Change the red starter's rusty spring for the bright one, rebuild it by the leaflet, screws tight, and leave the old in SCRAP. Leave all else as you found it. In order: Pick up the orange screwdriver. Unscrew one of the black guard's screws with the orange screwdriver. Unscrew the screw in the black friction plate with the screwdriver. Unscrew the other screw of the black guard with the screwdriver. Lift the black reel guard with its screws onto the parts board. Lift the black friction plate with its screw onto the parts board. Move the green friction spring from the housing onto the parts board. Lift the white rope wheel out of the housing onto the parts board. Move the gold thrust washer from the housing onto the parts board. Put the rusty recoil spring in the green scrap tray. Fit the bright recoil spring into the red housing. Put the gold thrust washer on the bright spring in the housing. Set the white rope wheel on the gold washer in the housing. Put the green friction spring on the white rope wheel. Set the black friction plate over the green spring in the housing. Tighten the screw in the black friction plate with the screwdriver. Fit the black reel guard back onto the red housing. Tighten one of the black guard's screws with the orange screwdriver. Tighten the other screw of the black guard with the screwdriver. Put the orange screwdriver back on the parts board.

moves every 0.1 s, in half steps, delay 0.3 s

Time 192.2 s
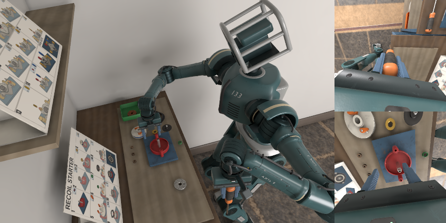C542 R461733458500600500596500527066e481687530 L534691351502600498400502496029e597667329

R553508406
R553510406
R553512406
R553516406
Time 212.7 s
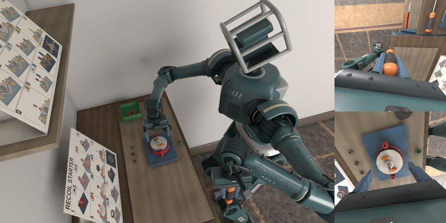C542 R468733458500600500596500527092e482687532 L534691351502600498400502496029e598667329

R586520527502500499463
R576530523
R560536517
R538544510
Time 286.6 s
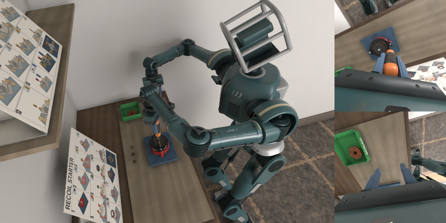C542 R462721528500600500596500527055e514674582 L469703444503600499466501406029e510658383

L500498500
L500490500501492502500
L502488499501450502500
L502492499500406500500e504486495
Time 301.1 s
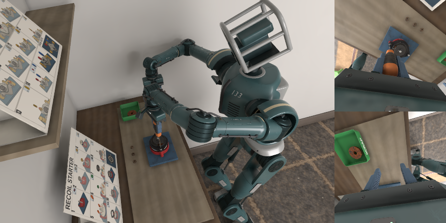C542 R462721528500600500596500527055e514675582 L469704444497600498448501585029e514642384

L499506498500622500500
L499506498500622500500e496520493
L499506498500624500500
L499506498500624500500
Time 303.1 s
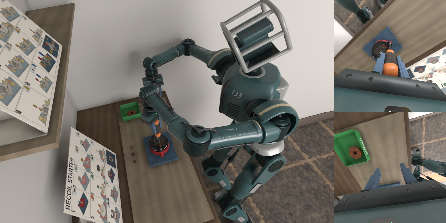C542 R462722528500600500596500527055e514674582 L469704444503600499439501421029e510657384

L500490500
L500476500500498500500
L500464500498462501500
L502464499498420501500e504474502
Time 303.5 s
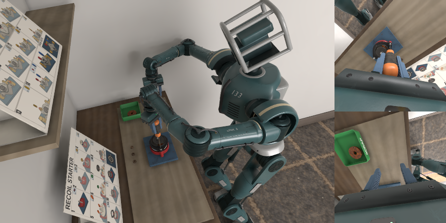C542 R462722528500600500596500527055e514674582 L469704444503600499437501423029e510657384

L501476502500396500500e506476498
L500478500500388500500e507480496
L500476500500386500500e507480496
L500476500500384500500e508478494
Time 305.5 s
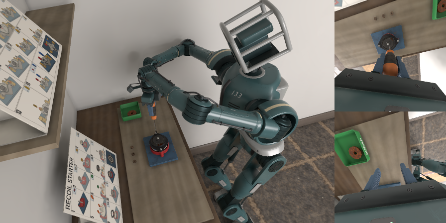C542 R462721528500600500596500527055e514675582 L464691462497600500513501599029e513638402

L491500533500386500500e504502555
L493502529501386502500e505504550
L496512519499384503500e504506534
L498522508499390503500e499506520
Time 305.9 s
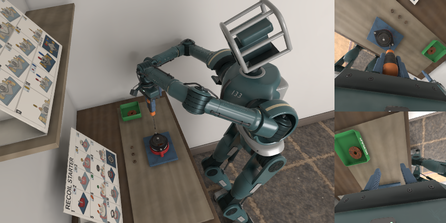C542 R462721528500600500596500527055e514675582 L462691468498600497436501576029e513637413

L499526503500404500500e500506510
L500522500500424500500e499504506
L500512500500456500500
L500504500
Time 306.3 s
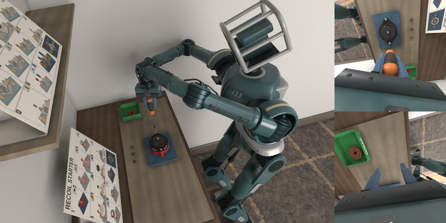C542 R462721528500600500596500527055e514675582 L462693472500600496401500514029e514638420

L500500500500498500500
hold
hold
L500512500
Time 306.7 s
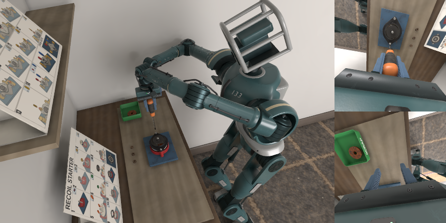C542 R462722528500600500596500527055e514674582 L462696472501600497402501479029e514639421

L500524500
L499526498
L500524500
L500520500
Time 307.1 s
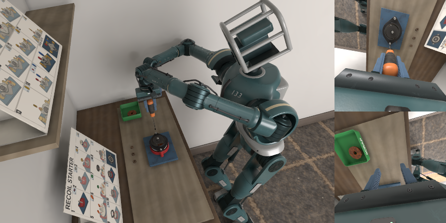C542 R462722528500600500596500527055e514674582 L462698472501600496402501479029e514639421

L500514500
L500510500
L500510500500508500500
L500510500500548500500
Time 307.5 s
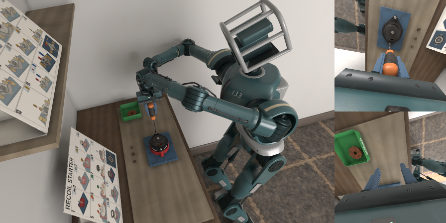C542 R462722528500600500596500527055e514674582 L461702472501600496402501479029e513642420

L500510500499594498500e497508492
L500510500499618498500e496508491
L500510500500624500500e494506487
L500508500500622500500e493508483
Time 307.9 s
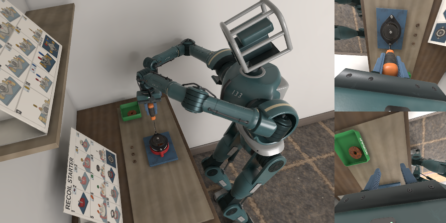C542 R462722528500600500596500527055e514674582 L462703472500600496400501501029e512642420

L500508500500622500500e493510483
L500508500499624498500e493512483
L500508500500622500500e492514481
L500508500500624500500e492514481
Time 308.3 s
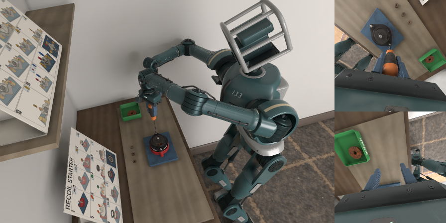C542 R462721528500600500596500527055e514675582 L462703472497600497437500577029e512643417

L499508498500622500500e493514486
L499508498500622500500e493516486
L499508498500622500500e493520486
L499508498500622500500e492520491
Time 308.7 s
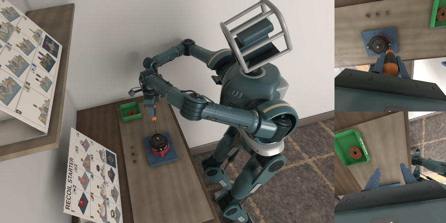C542 R462721528500600500596500527055e514675582 L462703472496600500520501598029e510645413

L498508501500622500500e496518493
L498508501500622500500e494518499
L498508501500624500500e496518501
L498508501500624500500e497518502
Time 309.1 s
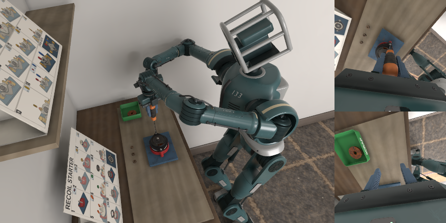C542 R462721528500600500596500527055e514675582 L462703472497600503588501548029e509648411

L498508501500622500500e497514507
L498508501500622500500
L498508501500622500500
L498506501500622500500
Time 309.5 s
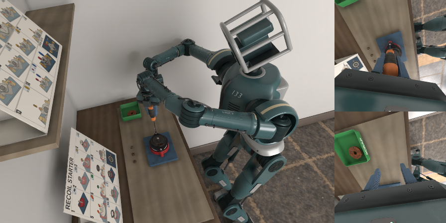C542 R462722528500600500596500527055e514675582 L462703472501600504593501462029e508651411

L497506499502622499500e500510507
L498506501502622499500
L498506501500614500500
L499506503500576500500
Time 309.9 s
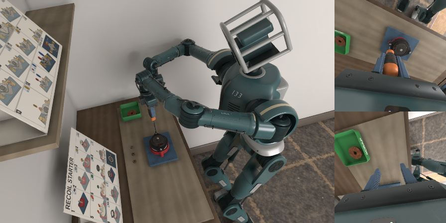C542 R462722528500600500596500527055e514675582 L462703472503600502530501405029e508654413

hold
L500506500
hold
hold
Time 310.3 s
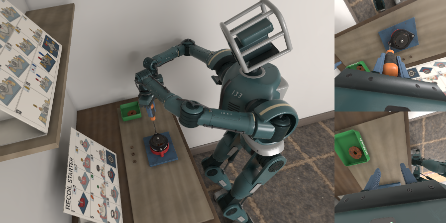C542 R462721528500600500596500527055e514675582 L462703472504600499467501406029e508656415

L500498500
L500490500500492500500
L500488500500452500500e503484498
L502490499500406500500e503484491
L502496499500384500500e501490487
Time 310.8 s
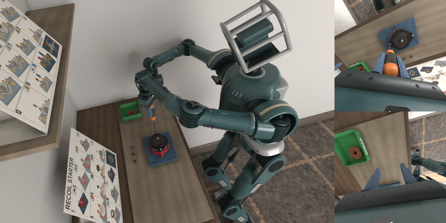C542 R462722528500600500596500527055e514675582 L462703472504600499465501406029e508656415

L500498500501378502500
L501500502500378500500
L501500502500378500500e502488489
L500500500500378500500
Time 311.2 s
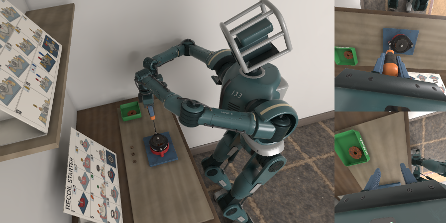C542 R462722528500600500596500527055e514675582 L462702472504600502520501402029e508653414

L500500500500378500500e504484492
L501500502500378500500
L500500500500378500500
L500500500500378500500e506480501
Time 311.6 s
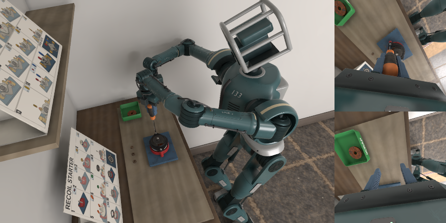C542 R462721528500600500596500527055e514674582 L462702472501600504589501453029e508651411

L500500500500378500500
L501498502500380500500
L501500502500378500500e505486511
L500500500500376500500
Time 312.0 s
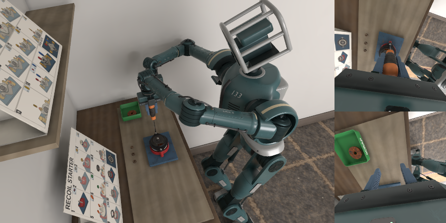C542 R462721528500600500596500527055e514675582 L462702472498600504592501539029e509648411

L498500501500376500500
L498500501500378500500e507486517
L500500500498378501500
L500498500498378501500
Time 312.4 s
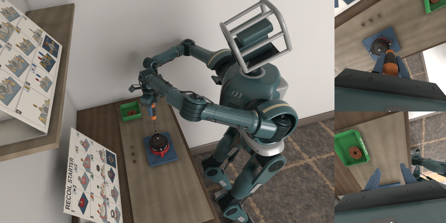C542 R462722528500600500596500527055e514675582 L462702472496600500528501596029e510645413

L499500498501378502500e506490515
L499500498501378502500
L499500498500386500500
L498506501500428500500
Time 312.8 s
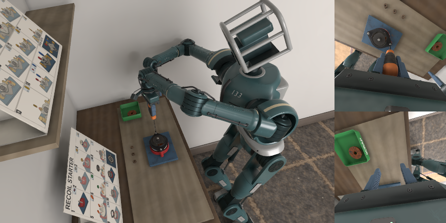C542 R462722528500600500596500527055e514674582 L462702472497600497444501583029e511643417

L500514500500472500500
L500514500
L500510500500508500500
L500510500500548500500e499500498
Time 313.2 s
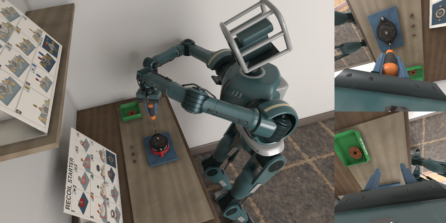C542 R462722528500600500596500527055e514675582 L461702472500600496403501522029e512642419

L500510500500594500500e497500492
L500508500500618500500
L500508500500622500500
L500508500500622500500e492512481
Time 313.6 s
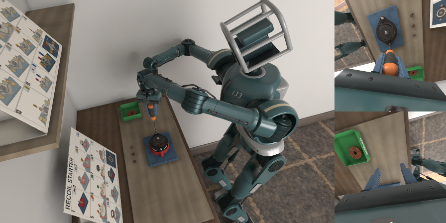C542 R462722528500600500596500527055e514675582 L462703472500600497406501533029e512643419

L500508500500622500500e493510483
L500508500500624500500e493514483
L500508500500624500500e493516483
L500508500500624500500e493516486
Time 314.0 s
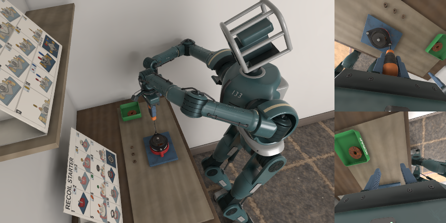C542 R462722528500600500596500527055e514675582 L462703472497600498462500593029e511644415

L499508498500624500500e493518486
L499508498500624500500e492520488
L499508498500622500500e493520490
L499508498500622500500e494518494
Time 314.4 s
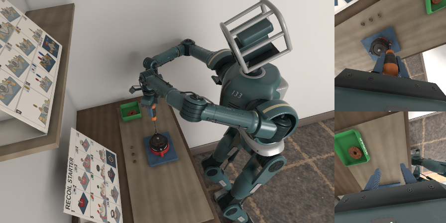C542 R462721528500600500596500527055e514675582 L462703472496600501547501588029e510646412

L497508499500624500500e494518502
L497508499500622500500e495518503
L498508501500624500500e496518505
L500508500500622500500e498516504
